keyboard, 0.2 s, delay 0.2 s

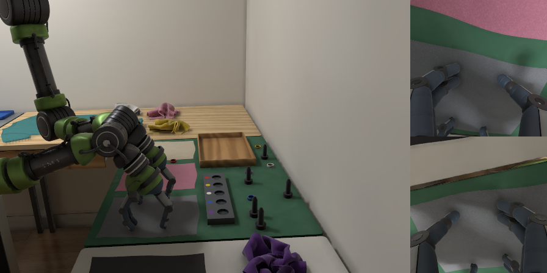R -156 488 752, 0 100 0, -100 0 6, 59, tips 0 -39 146, 12 37 146, -12 37 146. L -161 488 889, 0 100 0, 99 0 14, 59, tips 0 38 145, 12 -37 147, -12 -37 147. Base. Camera 509, -1 33 94, 100 2 0

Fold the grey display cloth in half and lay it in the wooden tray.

R> f2 L> f2
